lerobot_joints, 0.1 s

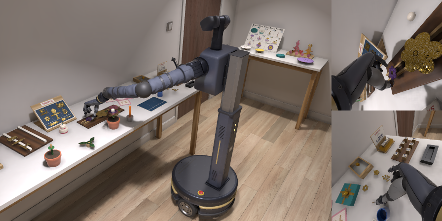R joints 24 22 -48 122 -12 -102 138, 521 -109 108, 65 39 -66, 30 -92 -25, 66, tips 15 -9 124, 15 102 125, 6 43 74, -10 40 66, -21 39 59. L joints 61 66 -80 68 39 -40 27, 596 621 44, -2 48 -88, -99 -11 -3, 30, tips 15 -15 124, 15 -77 125, 6 -44 74, -10 -40 66, -21 -39 60. Torso joints 700. Base. Camera -756 1600 1005, 52 -70 -49, -79 -61 4
{"right_j1.pos": 24.3, "right_j2.pos": 21.8, "right_j3.pos": -48.2, "right_j4.pos": 121.7, "right_j5.pos": -11.6, "right_j6.pos": -102.3, "right_j7.pos": 138.3, "right_grip.pos": 69, "right_thumb_x.pos": 15.1, "right_thumb_y.pos": -8.8, "right_thumb_z.pos": 123.9, "right_index_x.pos": 14.8, "right_index_y.pos": 102.2, "right_index_z.pos": 124.8, "right_middle_x.pos": 5.8, "right_middle_y.pos": 43.1, "right_middle_z.pos": 74.3, "right_ring_x.pos": -10.3, "right_ring_y.pos": 40.5, "right_ring_z.pos": 66.0, "right_little_x.pos": -21.3, "right_little_y.pos": 38.9, "right_little_z.pos": 59.3, "left_j1.pos": 60.6, "left_j2.pos": 66.1, "left_j3.pos": -80.3, "left_j4.pos": 68.2, "left_j5.pos": 38.9, "left_j6.pos": -39.7, "left_j7.pos": 27.5, "left_grip.pos": 31, "left_thumb_x.pos": 15.1, "left_thumb_y.pos": -15.5, "left_thumb_z.pos": 124.4, "left_index_x.pos": 15.3, "left_index_y.pos": -77.2, "left_index_z.pos": 125.3, "left_middle_x.pos": 6.3, "left_middle_y.pos": -43.7, "left_middle_z.pos": 74.0, "left_ring_x.pos": -9.9, "left_ring_y.pos": -39.9, "left_ring_z.pos": 65.8, "left_little_x.pos": -21.5, "left_little_y.pos": -39.1, "left_little_z.pos": 59.7, "t1.pos": 700.4, "forward.pos": 0.0, "left.pos": 0.0, "turn_left.pos": 0.0}

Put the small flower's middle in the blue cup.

{"right_j1.pos": 29.8, "right_j2.pos": 21.7, "right_j3.pos": -48.1, "right_j4.pos": 115.7, "right_j5.pos": -5.6, "right_j6.pos": -101.6, "right_j7.pos": 130.1, "right_grip.pos": 49, "right_thumb_x.pos": 15.1, "right_thumb_y.pos": 5.1, "right_thumb_z.pos": 124.5, "right_index_x.pos": 14.8, "right_index_y.pos": 89.3, "right_index_z.pos": 125.5, "right_middle_x.pos": 5.8, "right_middle_y.pos": 43.1, "right_middle_z.pos": 74.2, "right_ring_x.pos": -9.8, "right_ring_y.pos": 39.8, "right_ring_z.pos": 66.8, "right_little_x.pos": -21.6, "right_little_y.pos": 38.9, "right_little_z.pos": 59.3, "left_j1.pos": 63.6, "left_j2.pos": 68.6, "left_j3.pos": -79.0, "left_j4.pos": 71.8, "left_j5.pos": 41.8, "left_j6.pos": -43.7, "left_j7.pos": 23.8, "left_grip.pos": 31, "left_thumb_x.pos": 15.2, "left_thumb_y.pos": -16.1, "left_thumb_z.pos": 124.4, "left_index_x.pos": 15.4, "left_index_y.pos": -76.7, "left_index_z.pos": 125.3, "left_middle_x.pos": 6.3, "left_middle_y.pos": -43.1, "left_middle_z.pos": 73.9, "left_ring_x.pos": -10.1, "left_ring_y.pos": -40.0, "left_ring_z.pos": 65.5, "left_little_x.pos": -20.9, "left_little_y.pos": -39.1, "left_little_z.pos": 59.1, "t1.pos": 700.7, "forward.pos": 0.0, "left.pos": 0.0, "turn_left.pos": 0.0}
